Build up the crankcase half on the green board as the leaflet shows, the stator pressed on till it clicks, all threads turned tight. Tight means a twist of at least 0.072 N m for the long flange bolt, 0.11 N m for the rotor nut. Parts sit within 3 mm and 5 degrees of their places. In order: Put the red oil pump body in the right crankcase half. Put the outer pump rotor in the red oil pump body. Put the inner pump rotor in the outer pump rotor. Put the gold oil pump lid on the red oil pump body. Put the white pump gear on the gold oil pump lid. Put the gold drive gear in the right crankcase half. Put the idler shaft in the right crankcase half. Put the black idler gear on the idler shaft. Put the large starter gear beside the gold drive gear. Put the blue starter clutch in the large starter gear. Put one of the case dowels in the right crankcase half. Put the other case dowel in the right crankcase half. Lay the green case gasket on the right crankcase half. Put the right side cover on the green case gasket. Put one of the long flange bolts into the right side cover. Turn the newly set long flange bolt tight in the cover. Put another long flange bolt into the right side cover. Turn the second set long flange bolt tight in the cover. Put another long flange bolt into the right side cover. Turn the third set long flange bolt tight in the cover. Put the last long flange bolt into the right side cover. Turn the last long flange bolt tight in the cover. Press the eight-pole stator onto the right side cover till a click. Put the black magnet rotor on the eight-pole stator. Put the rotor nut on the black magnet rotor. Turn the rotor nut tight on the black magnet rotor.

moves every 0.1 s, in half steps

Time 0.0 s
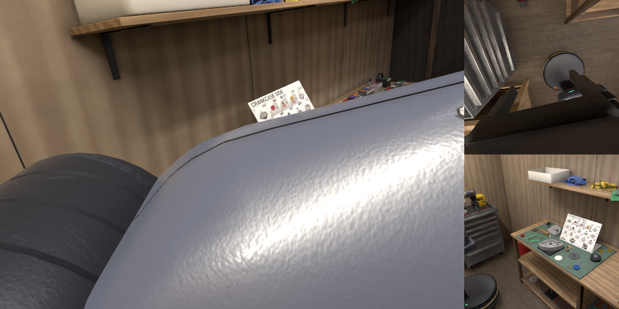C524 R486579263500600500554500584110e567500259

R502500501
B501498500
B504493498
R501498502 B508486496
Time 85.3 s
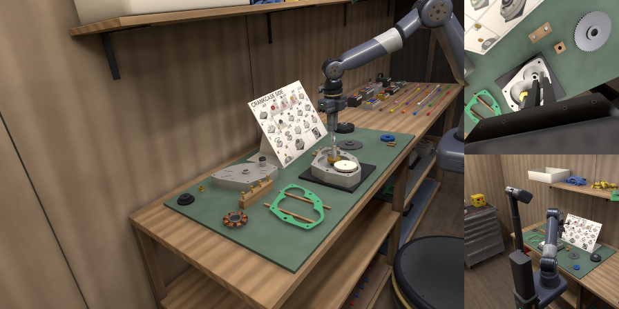C524 R583613525499600500584501554009e659517519

R478510450
R489518475
R498514491
hold
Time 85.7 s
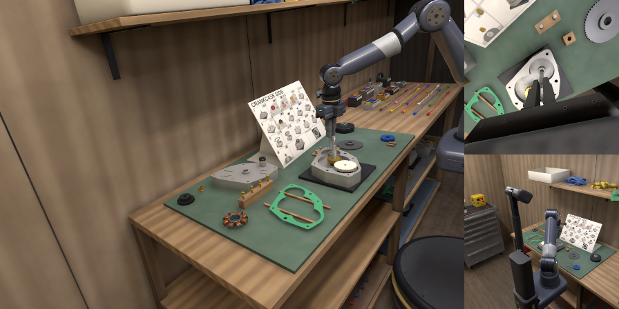C524 R580616519499600500584500554009e656520516

R501498501499502501500
R501498501
hold
R503506500
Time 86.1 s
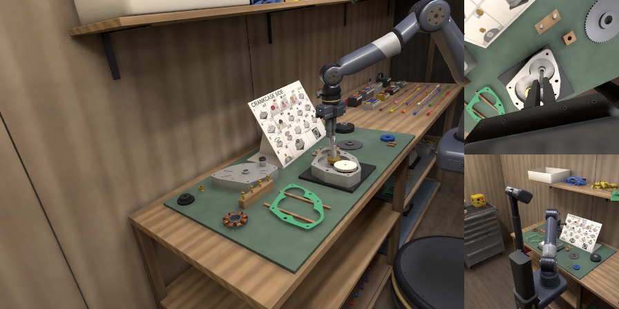C524 R580616520499600500585501553009e656520516

R501514501
R501518501
R503516500
R503508500
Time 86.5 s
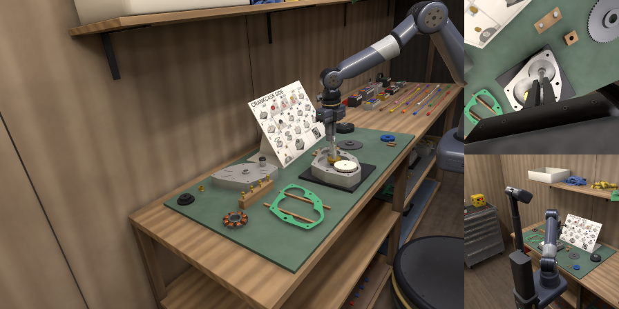C524 R580619520499600500585501553009e655521516

hold
hold
R503512500
R503528500
R501536501
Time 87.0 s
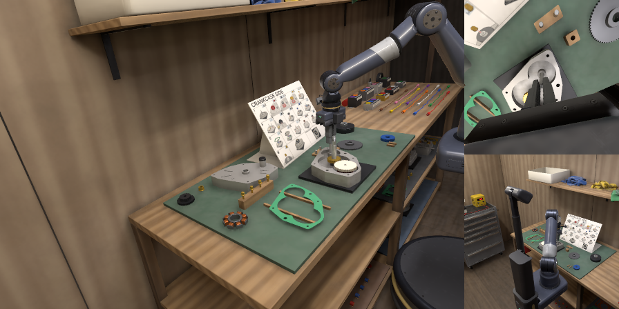C524 R580623520499600500585501553009e653522516

R501534501
R501524501
R501516501
R501508501
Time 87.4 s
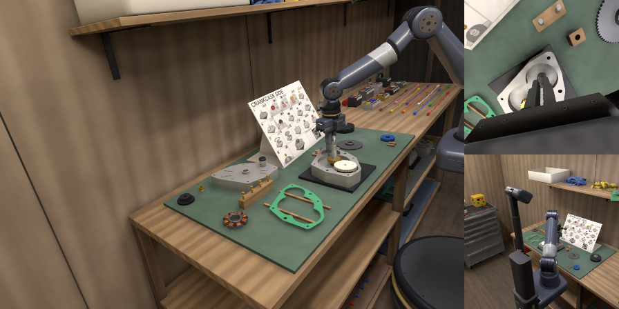C524 R580629520499600499585501553009e651525516

hold
hold
R501498501500500500507
hold
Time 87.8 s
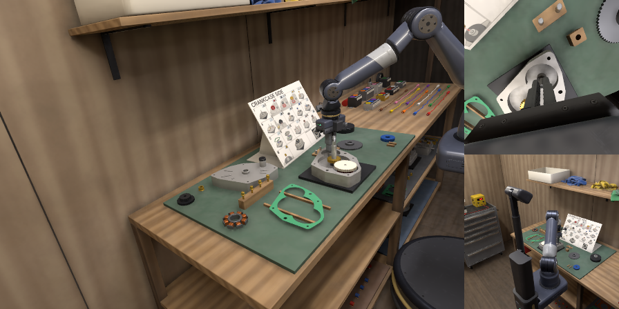C524 R580629520499600499585501553014e651525516

hold
hold
R503488500
R503470500
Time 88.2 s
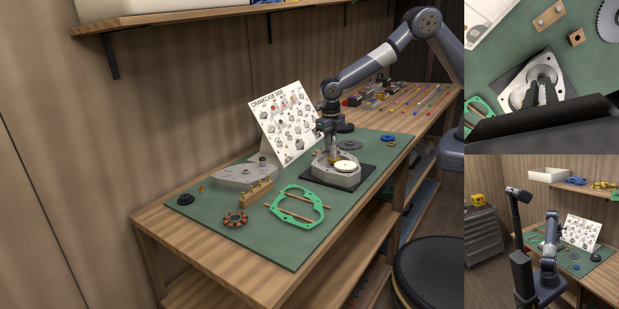C524 R580628520499600499585501553016e651525516

R503458500
R503458500
R503470500
R503486500
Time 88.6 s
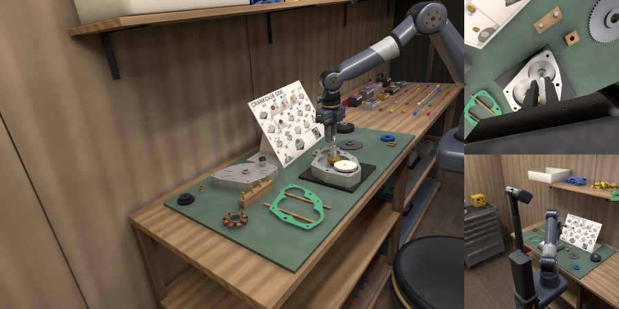C524 R580621520499600499585501553016e654522516

hold
hold
B500502500
B500507500
B500514500
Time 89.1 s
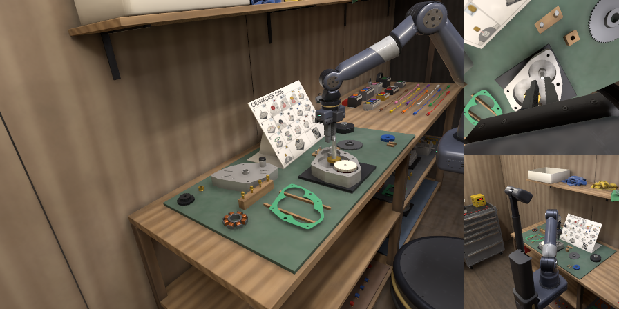C524 R579620519499600499585501553016e653522515

B500521500
B500529499
B500536499
B500542499
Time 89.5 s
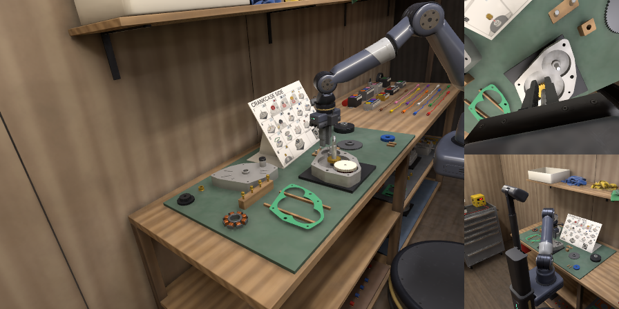C524 R571621510499600499585501553016e645522506

B500547500
B500553500
B500558499
B500561499
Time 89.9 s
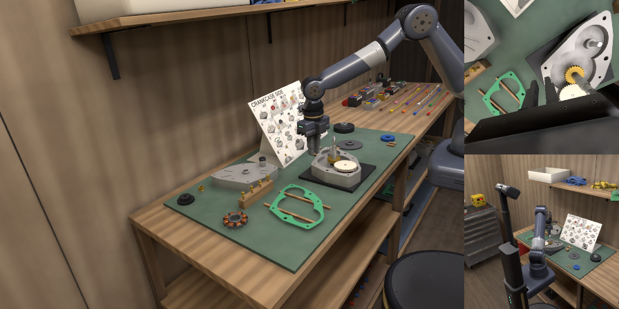C524 R556621493499600499585501553016e630522489

B500564499
R503498500 B500568499
B500569499
B500571499
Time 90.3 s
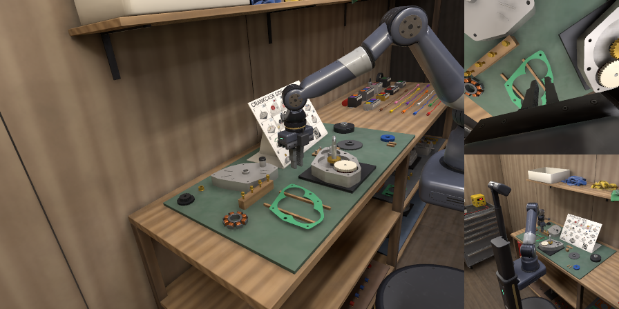C524 R539621475499600499585501553016e610522467

B499570499
B499570499
B500569499
B500568499
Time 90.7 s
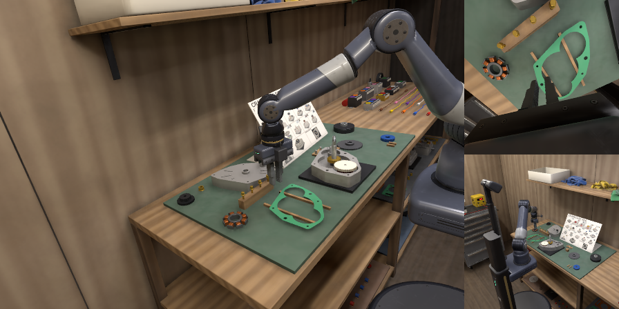C524 R516620449499600499585501552016e590522445

B500565499
B500561499
B500556499
B500551499
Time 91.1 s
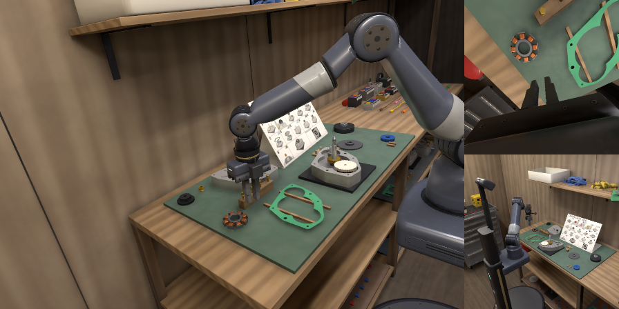C524 R499621431499600500585501552016e572522425

B500546499
B500541500
B500535500
B500528500
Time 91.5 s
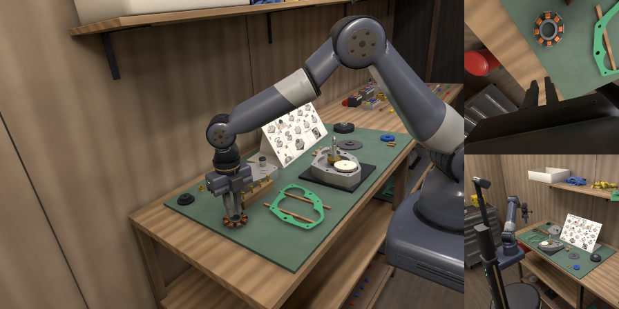C524 R485621415499600500586501552016e559521411

B500520499
B500513499
hold
hold
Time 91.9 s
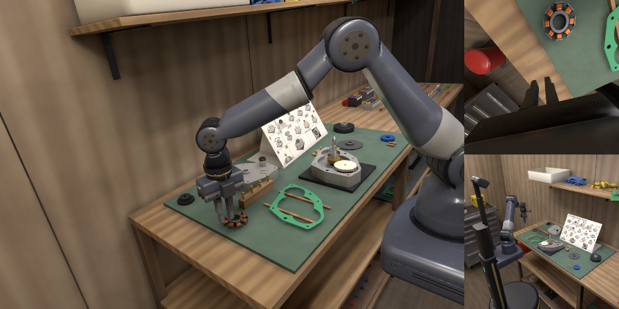C524 R481621411499600500586501552016e555521407

hold
hold
hold
R494486517501498501540
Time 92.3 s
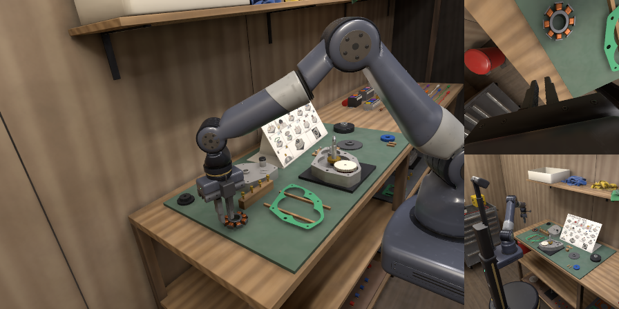C524 R481621411499600499586501552016e555522407

R481476539504496504540
R463486569508492509540
R449502595511488512534
R441510611511486512500
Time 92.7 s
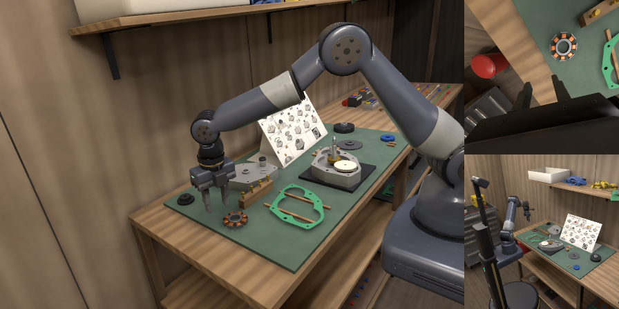C524 R473618425494600505582503557047e552525412

R440512615514484512500
R438512616514484512500
R435510616515486513500
R437510615515486513500
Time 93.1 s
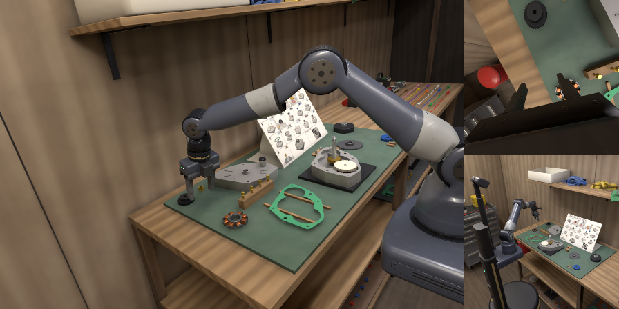C524 R459621451484598513575503566063e545536422

R440510612515486513500
R441512611515486511500
R444518602515488511500
R457528580512490508500
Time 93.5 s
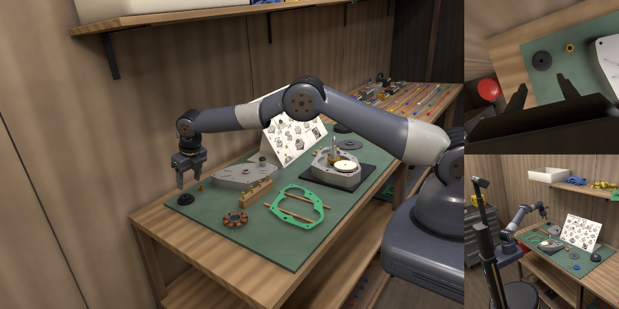C524 R445625474475595521568501574063e538555433

R471536554508492506500
R484542530505496506500
R494538514
R498522504
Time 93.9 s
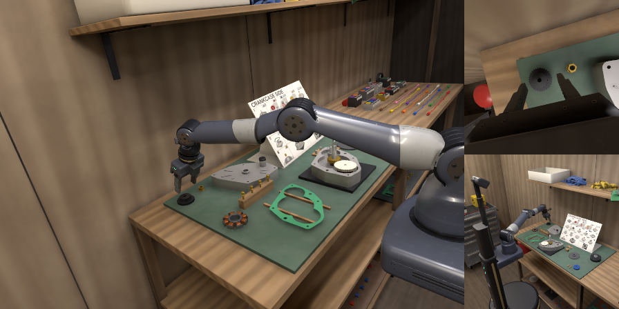C524 R440633483471593524565500576063e535568437

hold
hold
hold
hold
R496510498503500503500
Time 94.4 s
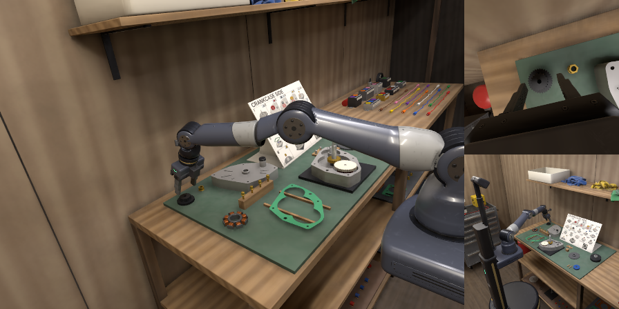C524 R440634483471593524565501576063e535569437

R489522497505500506500
R490528495505500506500
R494526497504500504500
R497522500503500503500
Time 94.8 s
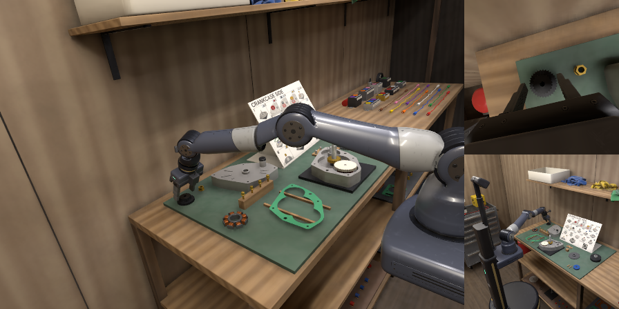C524 R438639482468591527565500576063e534571435

R500518500
R503510500
hold
hold
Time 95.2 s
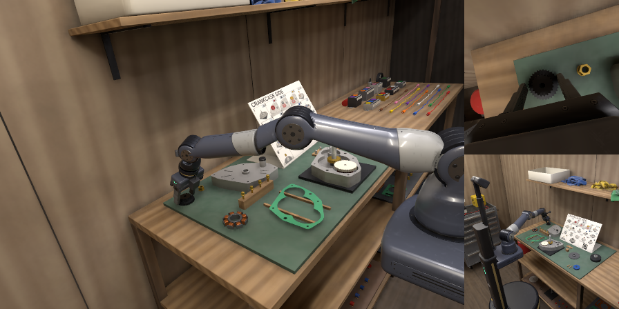C524 R437643482467590528565500576063e533572435

R503496500500500500473
hold
R503498500
hold
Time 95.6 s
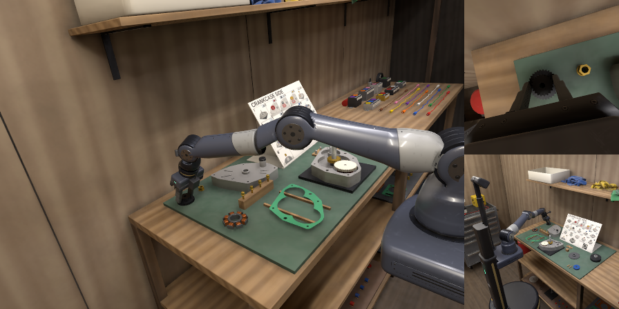C524 R437643482468590528565500576042e533572435

hold
hold
R503498500500500500494
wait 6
R504498502
hold
hold
R506478500
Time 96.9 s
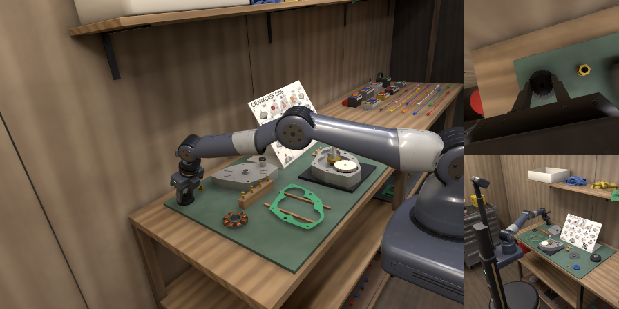C524 R438643482468591528565500576041e533572436

R508456500500498500500
R517444504500496500500
R531448507500494500500
R552454515500490500500
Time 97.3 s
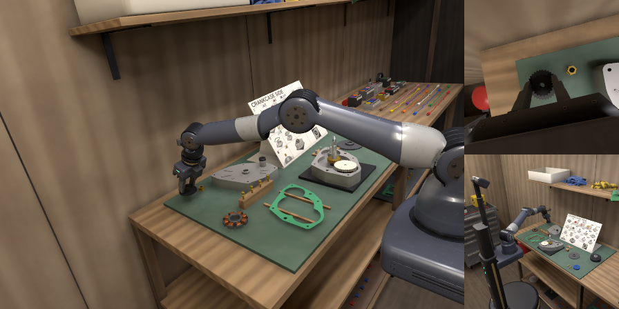C524 R442632483467591527562500579041e537561436

R574460519499484499500
R595470524497480497500
R609476528497476494500
R616480529499476496500
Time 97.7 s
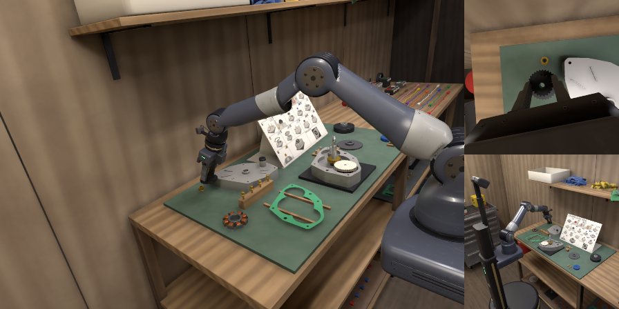C524 R464627489465592520548499588041e549540439

R619480529499476496500
R619480529499474496500
R620480531497474497500
R616480529499474499500
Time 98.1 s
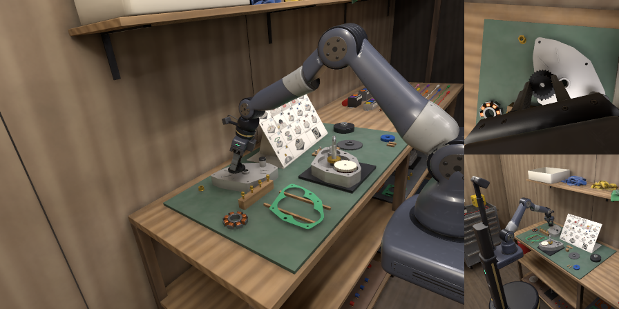C524 R490623496464592512531499595041e564526443

R618478531499474499500
R618478531499474499500
R616480529499474499500
R616482529500474500500
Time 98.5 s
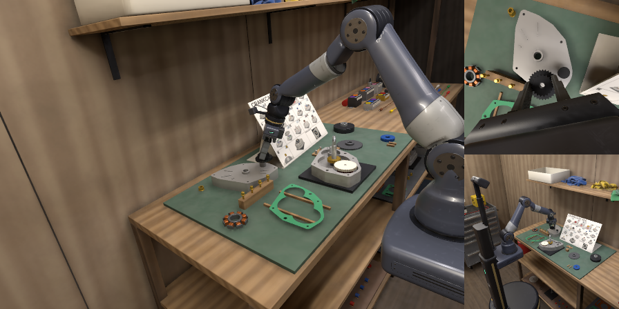C524 R515619503463593504512500599041e579518446

R616480529500474500500
R616480529499474501500
R618480531499474501500
R616480529501474501500
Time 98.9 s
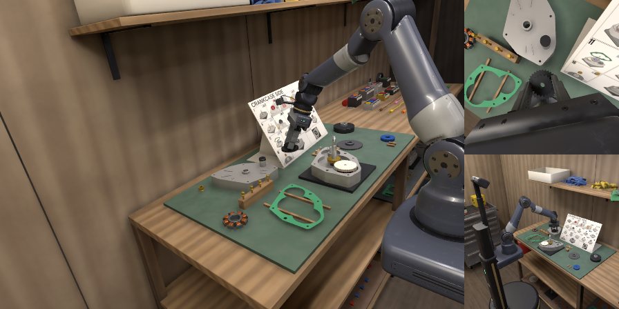C524 R541615509461592497492500600041e592514449

R616480529500474503500
R616480529500474503500
R615482531500476503500
R602488526500478503500
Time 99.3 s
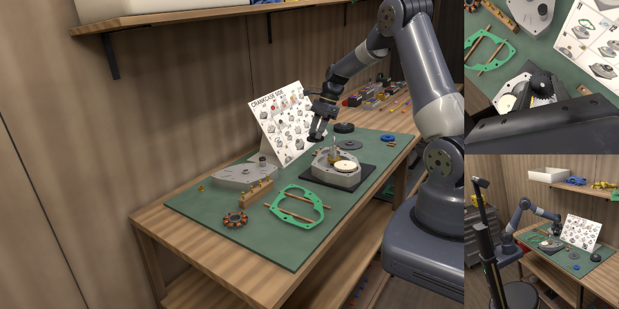C524 R565612516460591489474500596041e604514452

R588498522500480503500
R566512519500486503500
R543526512500490500500
R524532505
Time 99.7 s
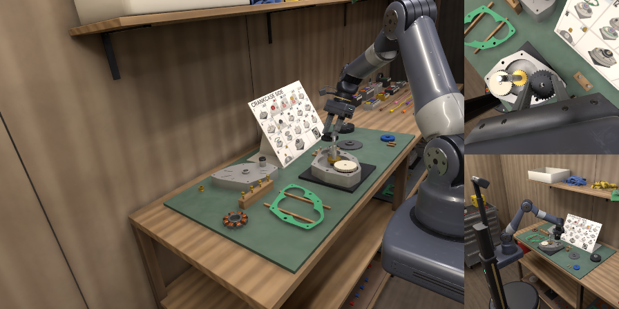C524 R578616519460591485464499593041e610517457

R511532501500498500500
R504518499
hold
hold
hold
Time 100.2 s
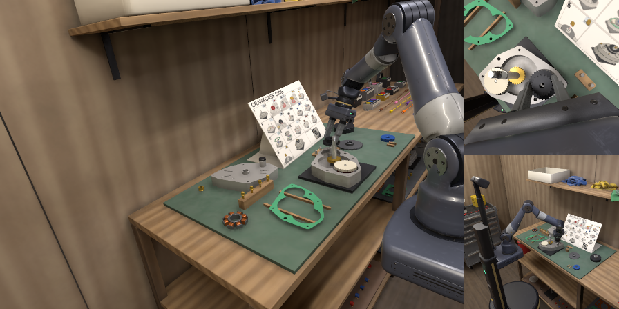C524 R579619520460591485463499593041e610519460

hold
R499498499
R497498497
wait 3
R501504499
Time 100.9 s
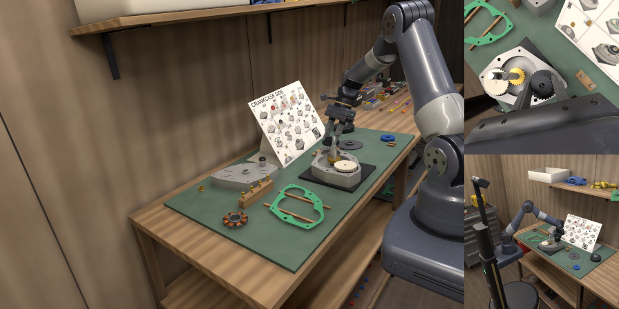C524 R578619519460591485463499593041e610519460

R501514499500502500500
R501518499
R501514499
R500506497
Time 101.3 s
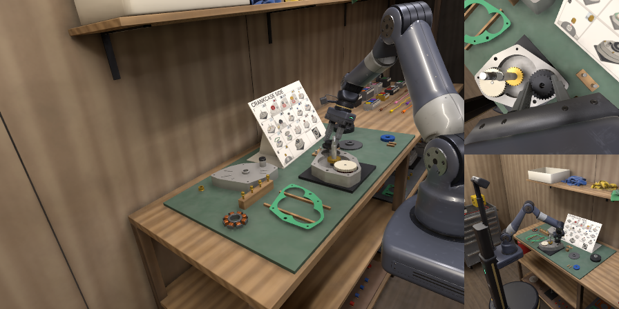C524 R578623519460591485464500593041e610520461

R500500497
hold
hold
R501512499
R501524499
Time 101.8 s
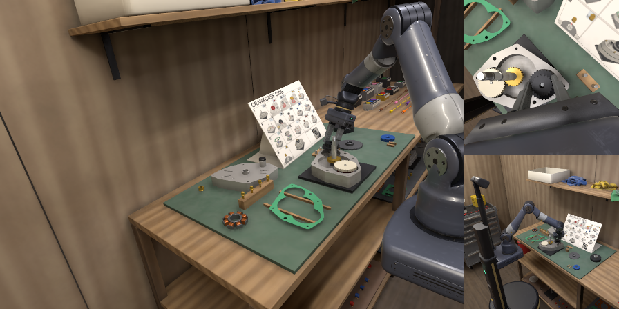C524 R578625519460591485464499593041e610520462

R500524500
R500514500
R501506499
hold
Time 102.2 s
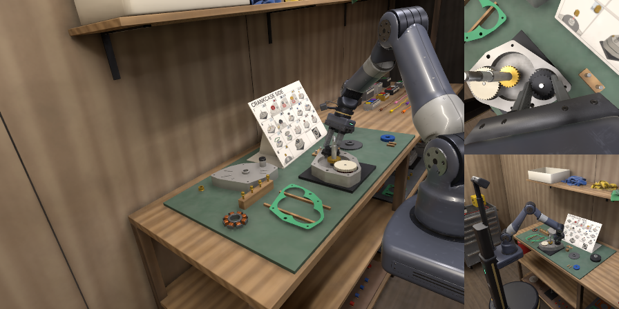C524 R578629519460591485464500593041e610522464

hold
R500498497500500500510
R499498499500500500508
hold
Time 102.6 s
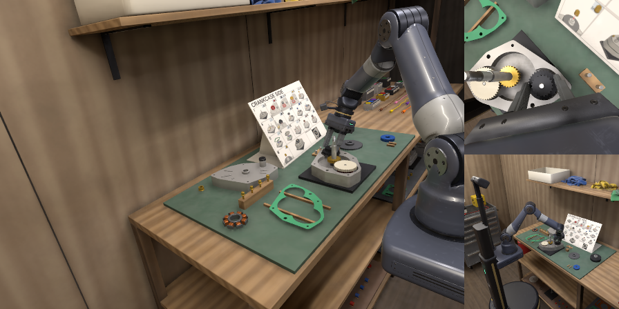C524 R578629519460591485464500593049e609522464

R501500499
R501496499
R503476500
R507458507501500499510
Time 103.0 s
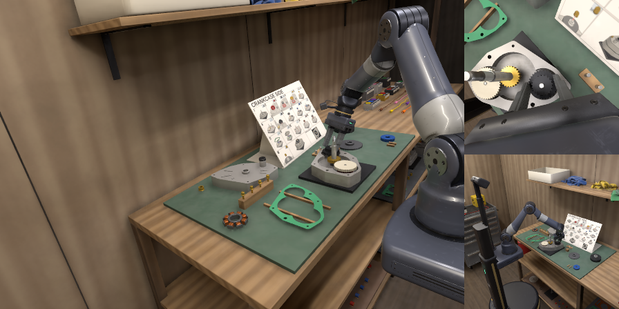C524 R578627520460591485464500593049e610522463

R531470534505502490500
R557494565507504480500
R571514587507506475500
R578524594507506472500
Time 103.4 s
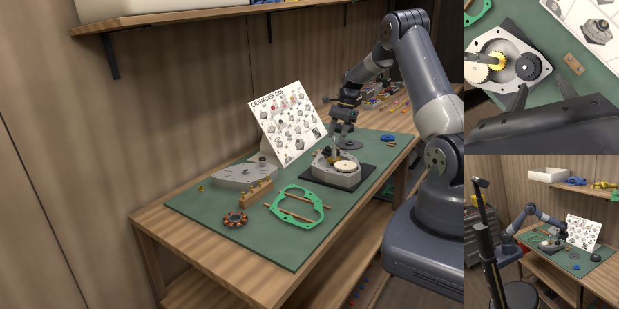C524 R587624530469594489466500594059e612525467

R582526599508506471500
R582526599511506471500
R577524590511506474500
R566524578511504476500
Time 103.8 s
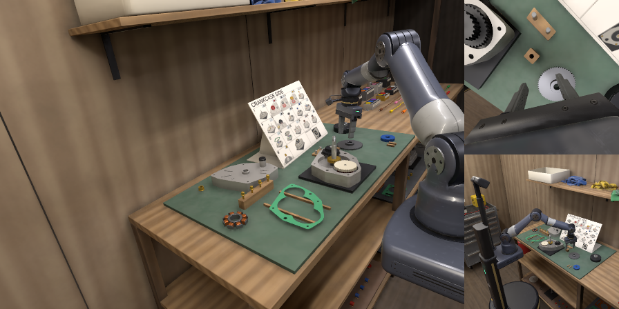C524 R606630554491600497471500596059e614539478

R544528552506504483500
R524530527505502490500
R509518510
hold
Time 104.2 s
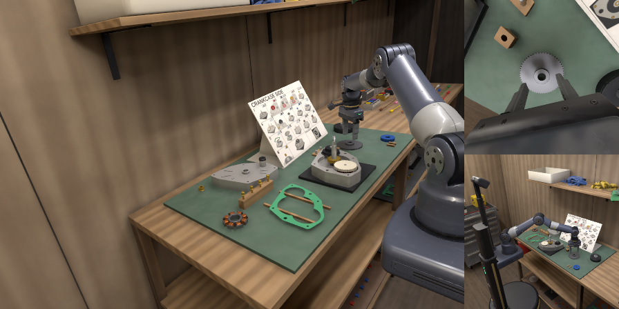C524 R613636561500600500473500596059e615547483

hold
hold
R499512496
R499526496
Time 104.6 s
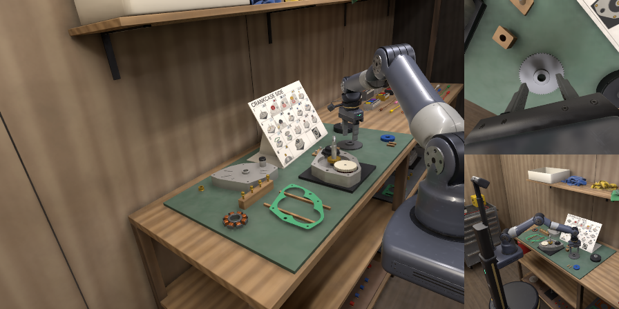C524 R612638561500600501472499596059e615547483

R499530499
R499526499
R500520497
R500514497
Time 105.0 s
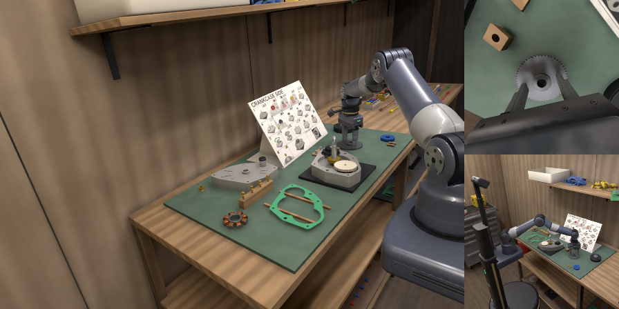C524 R612643561500600501472499596059e615550484

R501508499
hold
hold
R500498497500500500473
hold
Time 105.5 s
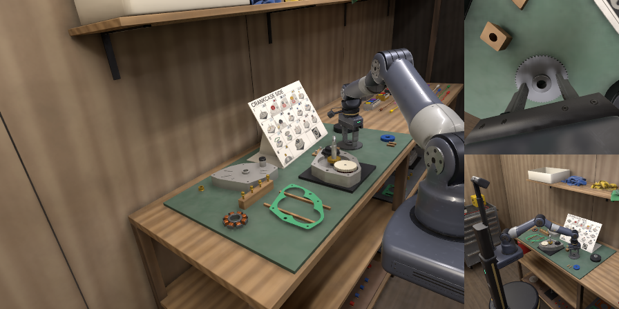C524 R612644561500600501472499596059e615550485

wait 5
R500498497500500500494
hold
hold
hold
hold
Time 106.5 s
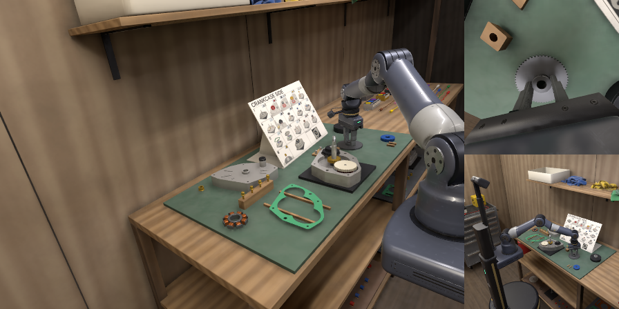C524 R612644561500600501472499596037e615550485

R500476497
R499454496
R495440491
R489438483
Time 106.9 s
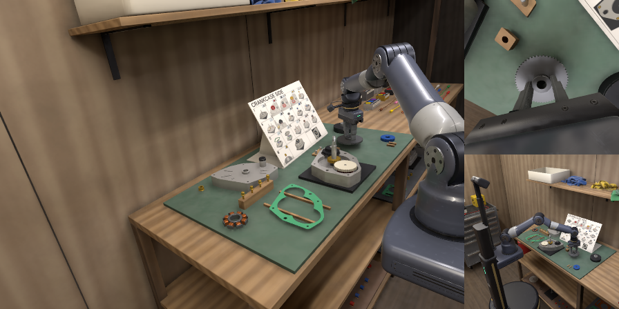C524 R612636560500600500472500596037e615546482

R484434471500502500500
R476428456
R466422439500502500500
R457416426500502500500
